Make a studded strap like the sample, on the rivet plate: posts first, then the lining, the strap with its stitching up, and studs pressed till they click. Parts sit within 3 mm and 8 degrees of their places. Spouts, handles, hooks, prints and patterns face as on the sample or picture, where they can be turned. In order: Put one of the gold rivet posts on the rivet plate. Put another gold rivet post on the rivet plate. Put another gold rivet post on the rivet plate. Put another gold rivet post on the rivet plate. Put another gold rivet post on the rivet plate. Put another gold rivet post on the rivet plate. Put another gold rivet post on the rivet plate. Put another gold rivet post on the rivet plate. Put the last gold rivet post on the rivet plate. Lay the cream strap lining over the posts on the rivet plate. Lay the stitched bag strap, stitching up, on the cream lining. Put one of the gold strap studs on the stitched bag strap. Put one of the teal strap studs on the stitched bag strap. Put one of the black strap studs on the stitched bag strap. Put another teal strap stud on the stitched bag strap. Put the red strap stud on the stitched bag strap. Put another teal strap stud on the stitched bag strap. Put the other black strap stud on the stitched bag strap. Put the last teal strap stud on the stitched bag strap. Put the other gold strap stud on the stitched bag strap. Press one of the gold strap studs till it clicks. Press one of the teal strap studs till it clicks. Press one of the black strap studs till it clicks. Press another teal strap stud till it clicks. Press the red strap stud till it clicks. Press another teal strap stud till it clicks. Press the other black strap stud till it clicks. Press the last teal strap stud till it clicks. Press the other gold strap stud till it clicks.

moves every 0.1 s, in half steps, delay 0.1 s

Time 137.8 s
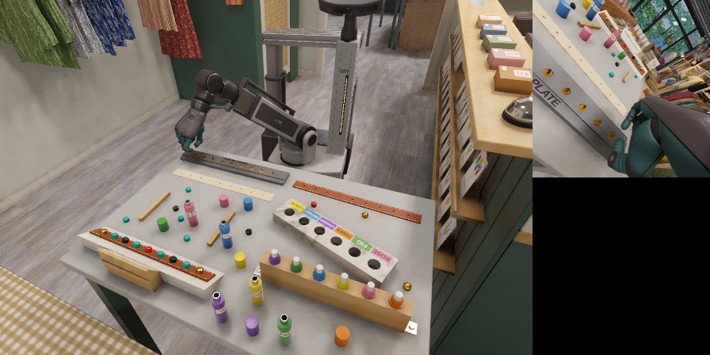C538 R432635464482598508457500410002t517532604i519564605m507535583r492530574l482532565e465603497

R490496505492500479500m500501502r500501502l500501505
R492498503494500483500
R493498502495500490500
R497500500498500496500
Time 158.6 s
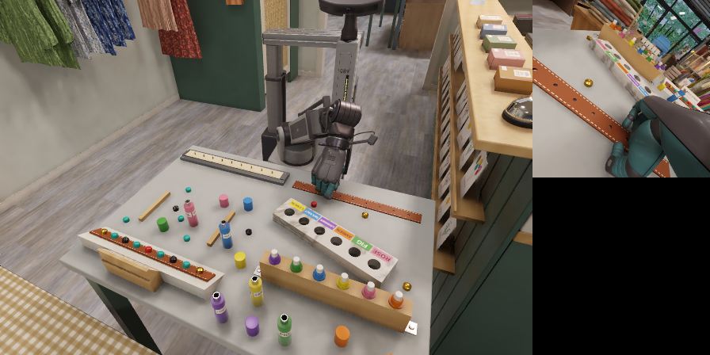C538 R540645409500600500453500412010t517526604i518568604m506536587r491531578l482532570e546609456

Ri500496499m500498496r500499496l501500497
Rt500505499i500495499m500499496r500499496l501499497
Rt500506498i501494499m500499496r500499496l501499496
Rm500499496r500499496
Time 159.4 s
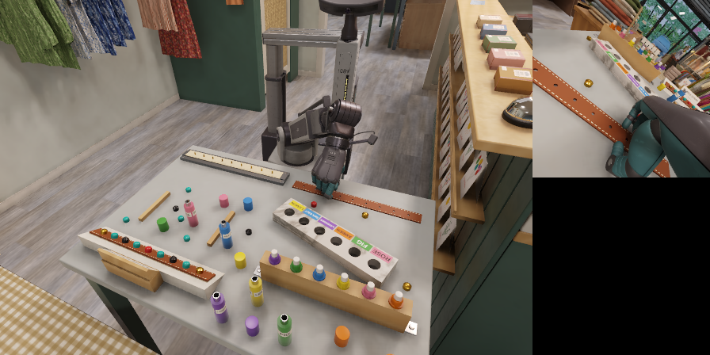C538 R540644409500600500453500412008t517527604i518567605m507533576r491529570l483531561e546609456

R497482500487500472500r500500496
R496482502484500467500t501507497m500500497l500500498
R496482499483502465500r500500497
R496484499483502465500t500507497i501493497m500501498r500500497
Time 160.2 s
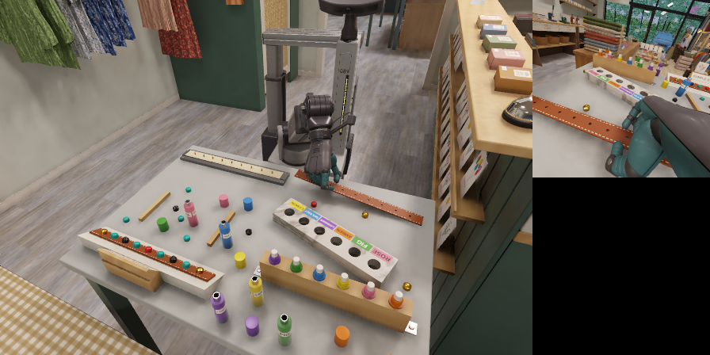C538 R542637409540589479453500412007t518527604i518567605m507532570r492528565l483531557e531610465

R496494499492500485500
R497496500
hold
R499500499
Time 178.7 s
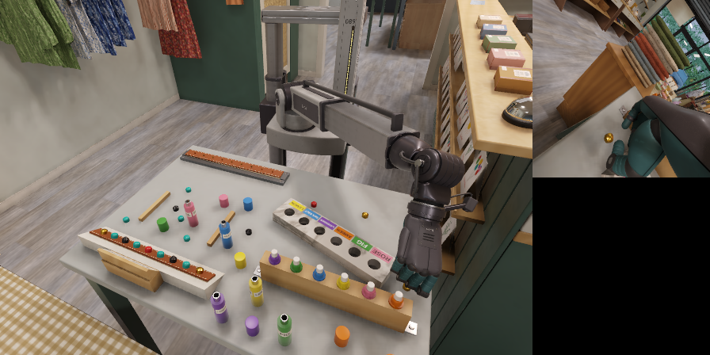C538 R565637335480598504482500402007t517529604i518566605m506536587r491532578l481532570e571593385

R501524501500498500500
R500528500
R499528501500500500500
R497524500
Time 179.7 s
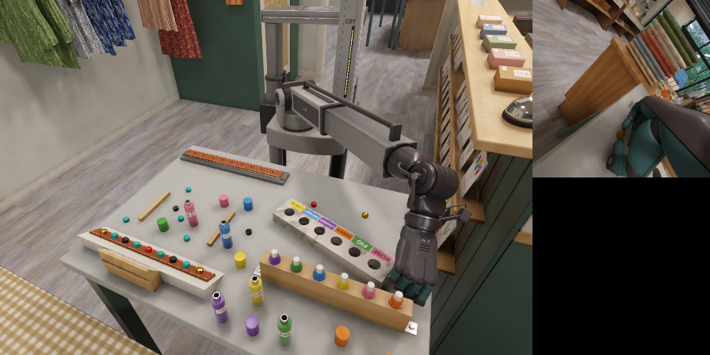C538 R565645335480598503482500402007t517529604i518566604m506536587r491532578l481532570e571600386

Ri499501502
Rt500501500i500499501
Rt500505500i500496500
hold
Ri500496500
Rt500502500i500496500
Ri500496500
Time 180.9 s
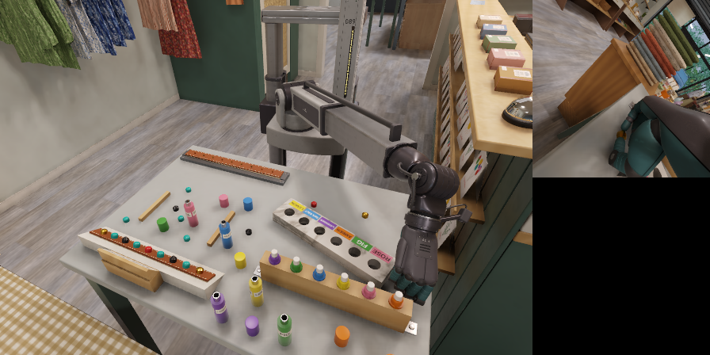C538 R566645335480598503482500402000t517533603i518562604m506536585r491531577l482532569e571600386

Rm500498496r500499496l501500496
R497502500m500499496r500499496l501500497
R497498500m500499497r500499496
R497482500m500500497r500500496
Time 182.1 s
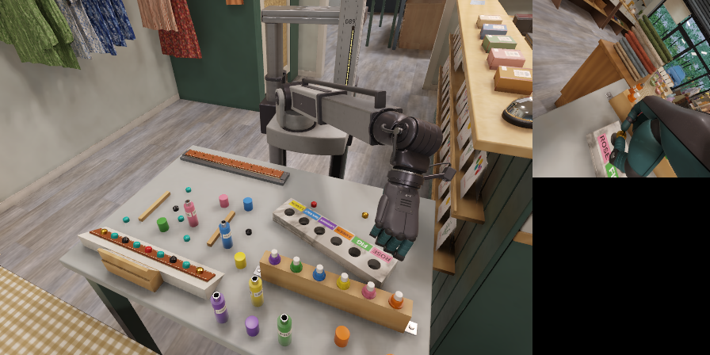C538 R555626350480598504479500402000t517535604i519561604m506533578r492530570l483531562e563584399

R436460585501508501500
R436462582503508500500
R436462582503506500500t501501499
R437460584501506501500
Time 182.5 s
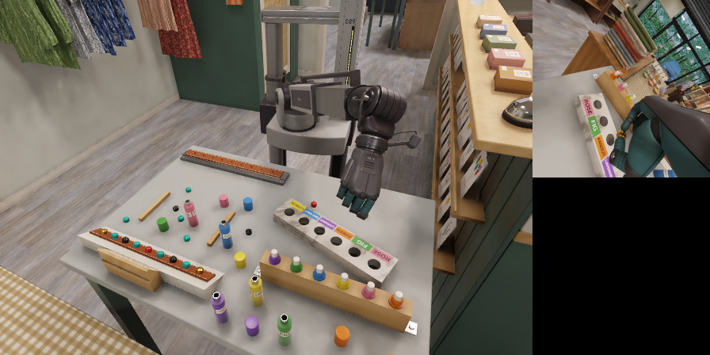C538 R542617368480598505474500403000t517535604i519561604m506533578r492530570l483531562e552577417

R436460585500508500500r500500498
R436462582500508500500t500501499
R436462582501506501500
R436460585503506500500
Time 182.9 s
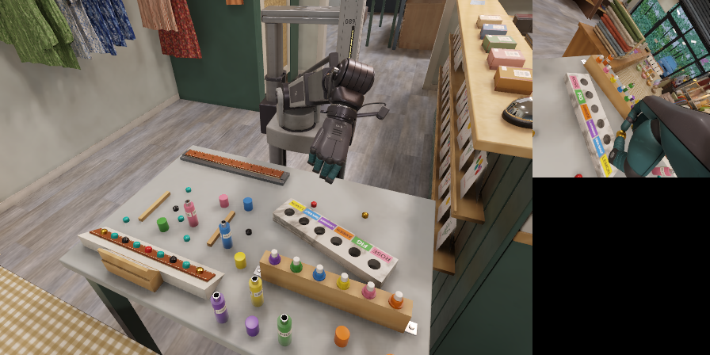C538 R529609387480598505470499405000t518534604i519561604m506533578r492530570l483531562e541571434

R436460582503506500500
R436462582501508501500
R435462584501508501500
R436460582501506501500
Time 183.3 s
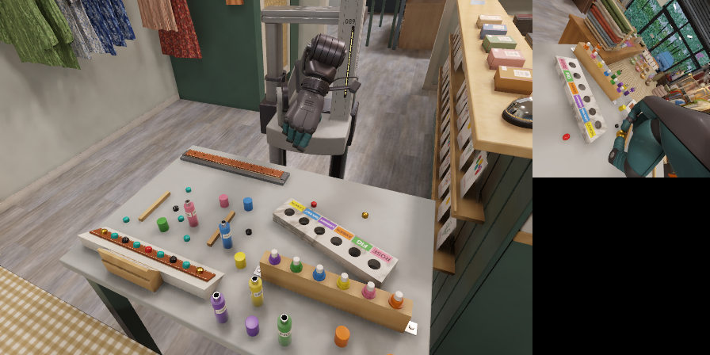C538 R516600406481598507465499406000t518534604i519561604m506533578r492530570l483531562e531565451

R436460582503506500500
R438464577503506500500
R444468571501506501500
R453478557501506501500
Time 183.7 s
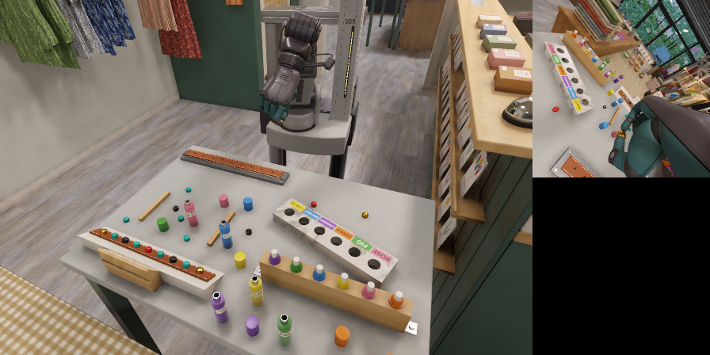C538 R503592424481598508461500408000t518534604i519561604m506533578r492530570l483531562e521559466

R462490544
R477504525
R489514509
hold
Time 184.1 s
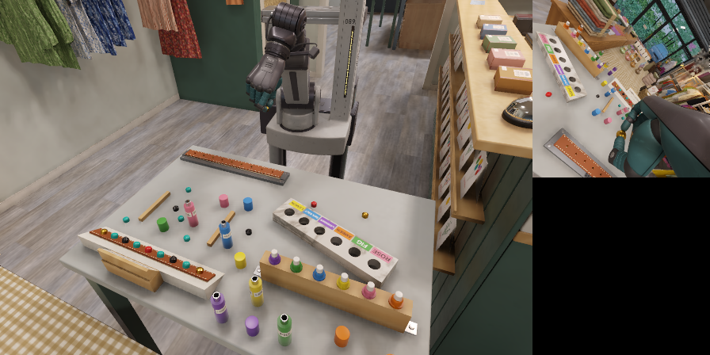C538 R495589434481598508459500409000t518534604i519561604m506533578r492530570l483531562e516557474

R499504499
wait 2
R497500497
hold
R497502497
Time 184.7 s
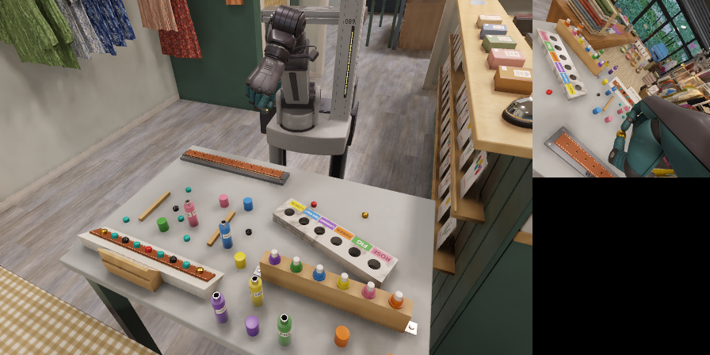C538 R495591434481598509459500409000t518534604i519561604m506533578r492530570l483531562e516559475

R498502496
hold
hold
Rt498501499m500500501r500500499
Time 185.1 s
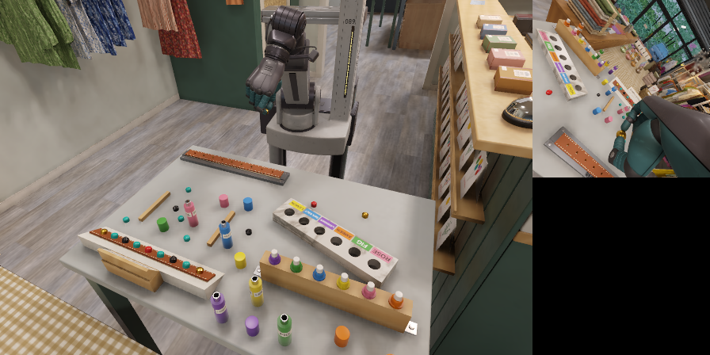C538 R495591434481598509459500409000t518534604i519561604m506533578r492530570l483531562e516559474

hold
R496504499
R496512499e497512500
R499522499e500522500
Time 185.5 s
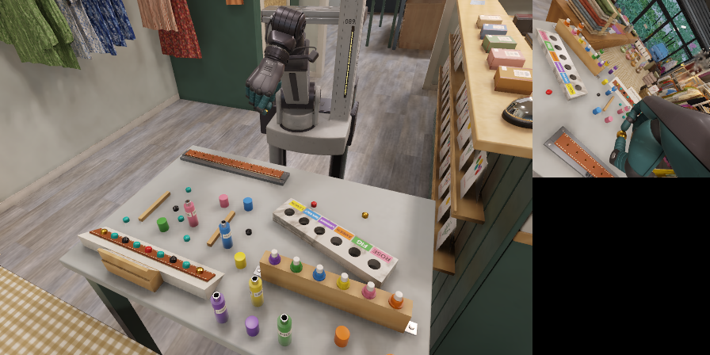C538 R495591434481598509459500409000t517535604i519561604m507533578r492530570l483531562e516559474

R499534499e500534500
R499544499e500544500
R499552499e501550501
R499552499e500552500
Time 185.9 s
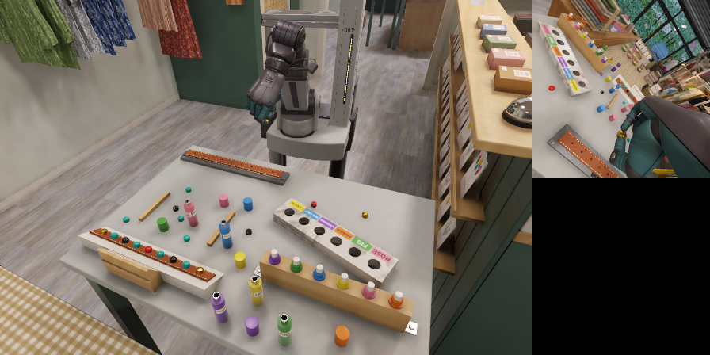C538 R495600434481598509459500409000t517535604i519561604m507533578r492530570l483531562e516566474

R497548497e500548500
R497544497e500544500
R499546499e499546501
R497544500e499544501
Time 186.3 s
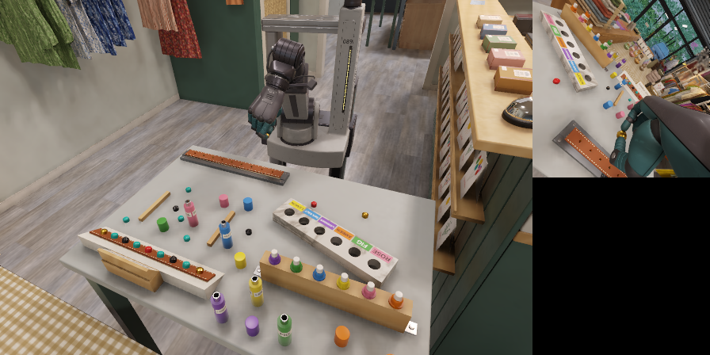C538 R495611434481598509459500409000t517535604i519561604m507533578r492530570l483531562e516577474

R497542500e500542500
R499536499e500536500
R499536499e501536499
R499532499e500532500
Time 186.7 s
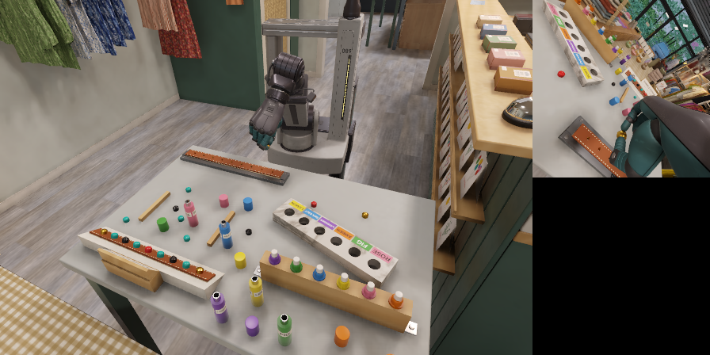C538 R495619434481598509459500409000t517535604i519561604m507533578r492530570l483531562e516586474

R497530497e499530499
R499532499t501501499e500532500
R499538499e500538500
R499542499e500542500
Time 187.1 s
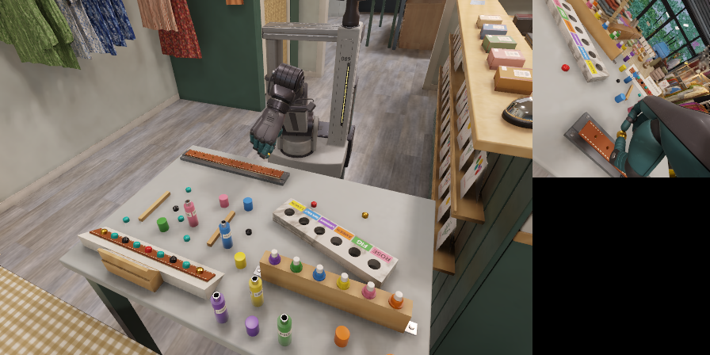C538 R495627434481598509459500409000t517535604i519561604m507533578r492530570l483531562e516593474

R497542500e500542500
R497534500e500534500
R497524497e499526499
R497514497e501516496
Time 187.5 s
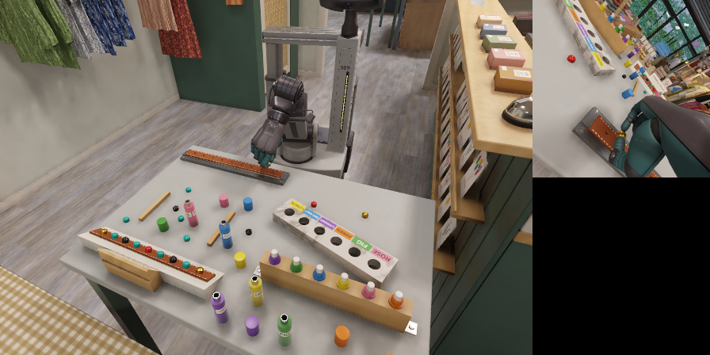C538 R495635434481598509459500409000t518535604i519561604m507533578r492530570l483531562e516602475

R499504499
hold
hold
hold
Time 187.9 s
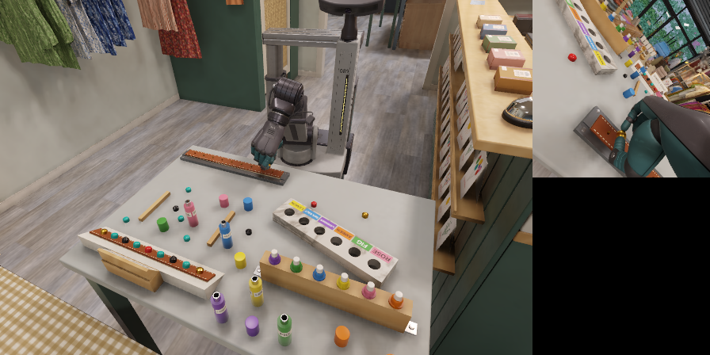C538 R495636434481598509459500409000t518535604i519561604m507533578r492530570l483531562e516603474

hold
R497502500500502500500
R499504501
R500504500501502499500
R499502499
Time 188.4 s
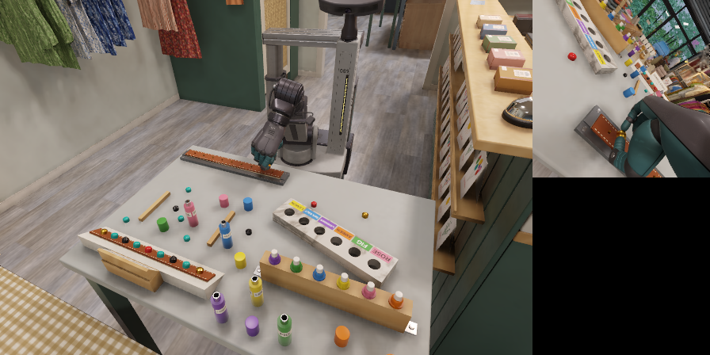C538 R495636434481598509458500409000t518535604i519561604m507533578r492530570l483531562e516604474

hold
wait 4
R499500501
hold
hold
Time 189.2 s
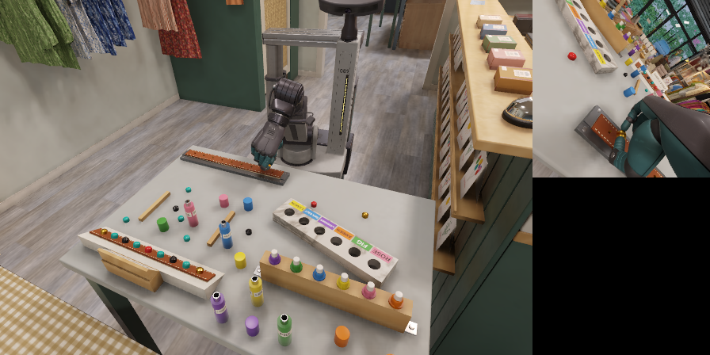C538 R495636434481598509457501410000t518535604i519561604m507533578r492530570l483531562e516604474

hold
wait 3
R507502493
R514504488
R512506490
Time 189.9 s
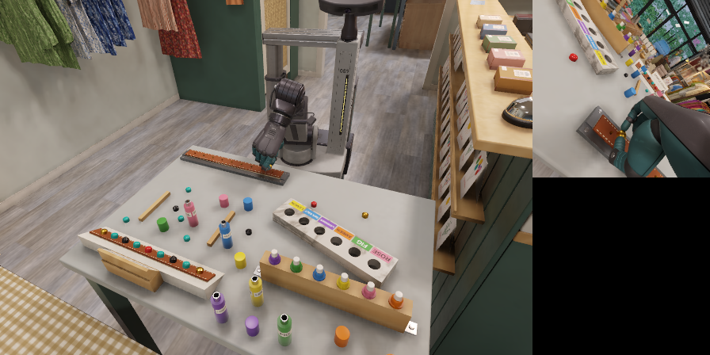C538 R497636433481598509457501410000t518535604i519561604m507533578r492530570l483531562e517604474

R508506494
R503506497499498499500
R499506499
R499506499
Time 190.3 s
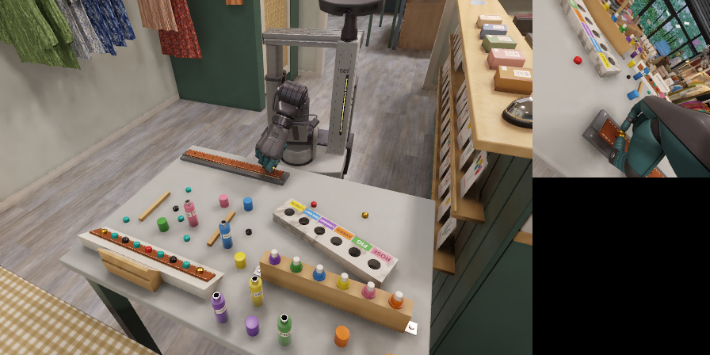C538 R498638432482598509458500409000t518535604i519561604m507533578r492530570l483531562e519605473

R499506499
R499506499
R499506499
hold
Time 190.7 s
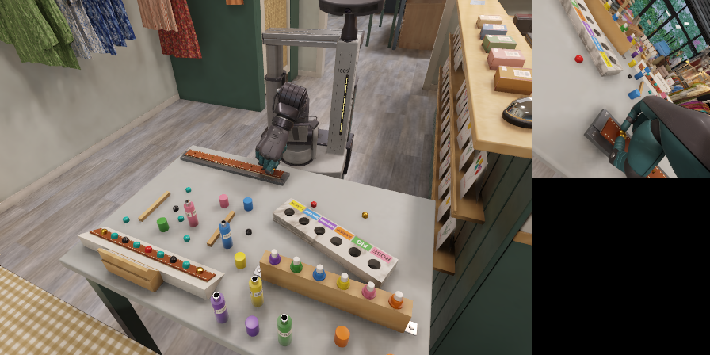C538 R498639432482598509458500409000t518535604i519561604m507533578r492530570l483531562e518606473

hold
hold
Ri500499500
Rt499500500i500501500r500500501l500500501
Rt500499500r500499500l501500500
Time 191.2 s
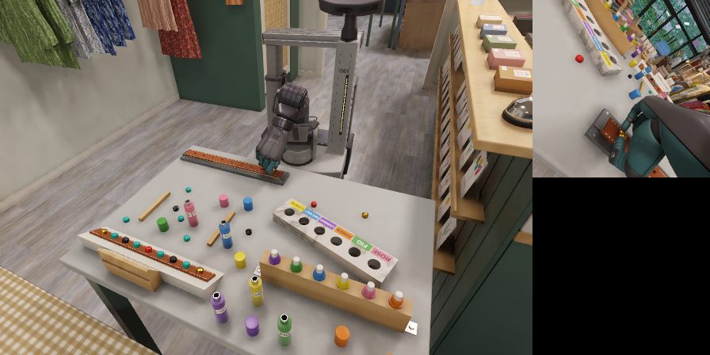C538 R498639432482598509458500409000t518535604i518561604m507533578r492530570l483531562e519606473

Rr500500499l501500500
Rt501498500i500501500r500500499l500500499
Rt500498500
Rt500496500i499504500
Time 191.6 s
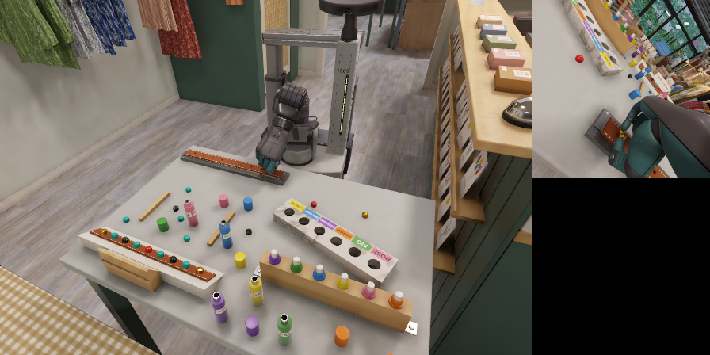C538 R498639432482598509458500409000t518533604i518563604m507533579r492529570l483531562e519606473

Rm500501503r500501503l500500503
Ri500502500l500501506
Ri500501501m500501503
R496494499m500501503r499501503l500501506
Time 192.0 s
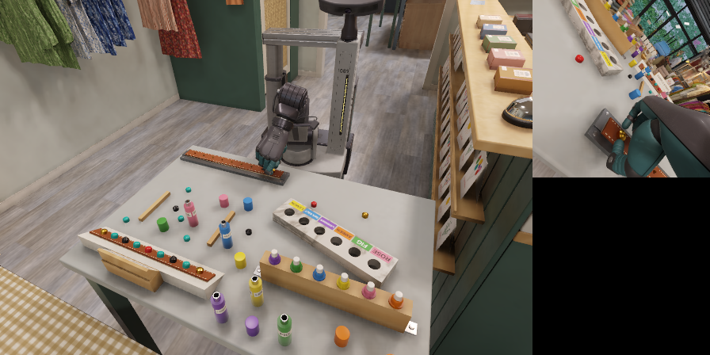C538 R498639432482598509458500409005t518530604i518566604m507534581r492530573l482531565e519606473

R491480498m500501503r499501503
R476474494m500501503l500501502
R451480491498502496500m500501503r500500502l500501502
R429490486497502494500m500501503r500500501
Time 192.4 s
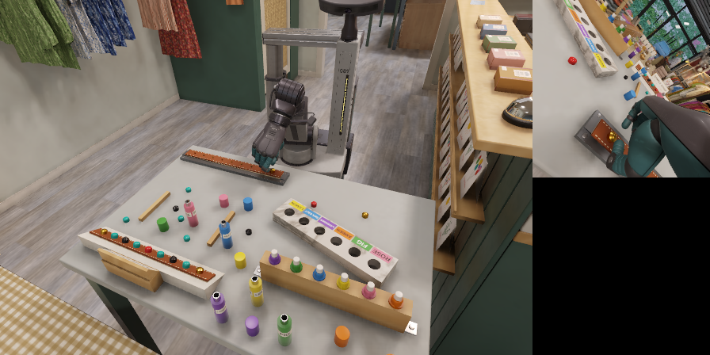C538 R495635432482598509458500409006t518529604i518567605m507535584r491531577l482532569e517603473

R413496483497500494500
R406498482497500492500
R400498479495500490500
R400500479495500493500
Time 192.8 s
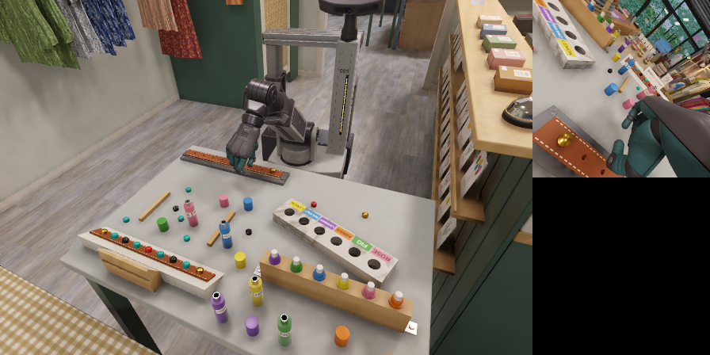C538 R476634428488599506458501409007t518529604i518567605m507536587r491532578l482532570e500601470

R401500481495500493500
R400500482495500493500
R401500481495500493500
R406500482497500492500
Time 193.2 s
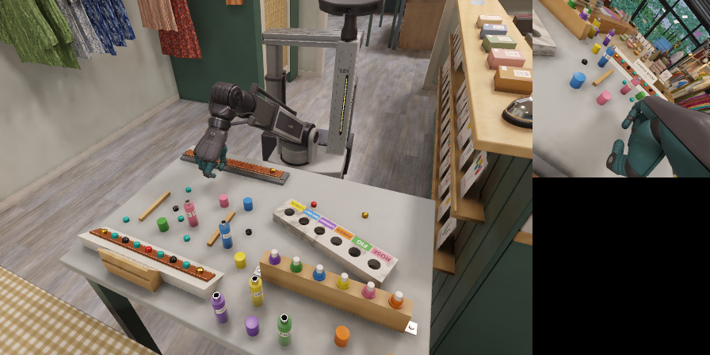C538 R455634424494600503458500409007t518529604i518567605m507536587r491532578l482532570e479600467

R416502483495502493500
R429506486496502496500
R446510488497500497500
R466512493
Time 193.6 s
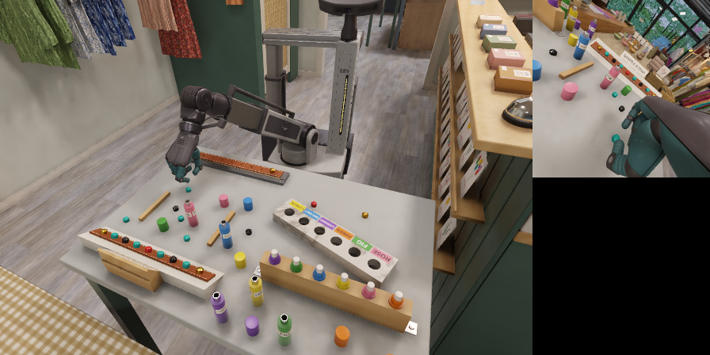C538 R438635421500600500458500409007t518529604i518567605m507536587r491532578l482532570e461599464

R484518496
R499514499500500500500
R501506499
hold
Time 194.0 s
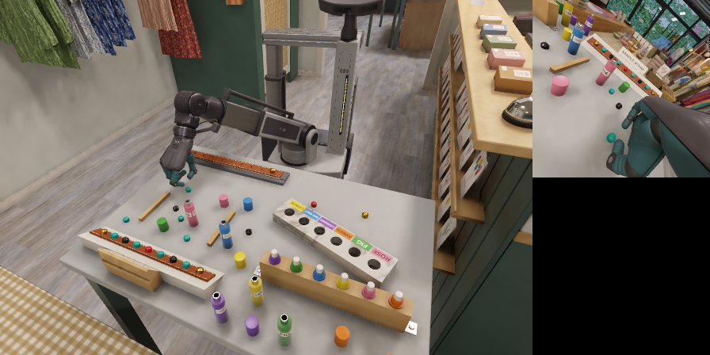C538 R435637421500600500458500409007t518529604i518567605m507536587r491532578l482532570e457602463

hold
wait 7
R501512496
R503524494
R503530494
